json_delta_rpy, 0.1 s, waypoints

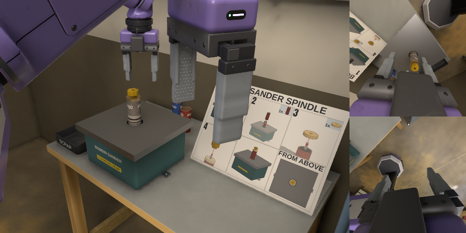R 405 -425 476, 0 0 -100, 0 -100 0, 94. L 485 72 341, 0 0 -100, -89 46 0, 62. Base. Camera 254 -694 624, 35 82 -46, 92 -39 1

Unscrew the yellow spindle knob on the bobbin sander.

{"right": {"position": {"x": 0.0, "y": -0.1, "z": -0.1}}, "left": {"position": {"x": -1.0, "y": 32.1, "z": -10.8}, "rotation": {"roll": 0.2, "pitch": -0.1, "yaw": -46.1}}, "base": {"forward": 0.4, "left": 0.0, "turn_left": 0.0}}
